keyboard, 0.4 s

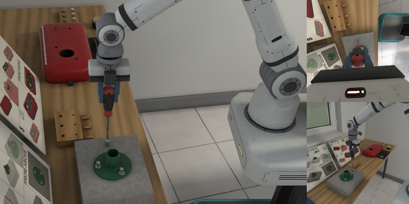R -69 808 1011, -1 100 -1, 99 1 16, 31. Base. Camera 1065, 5 63 78, 100 -7 0

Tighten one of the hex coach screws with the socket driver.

> d1 r32 w1 x31
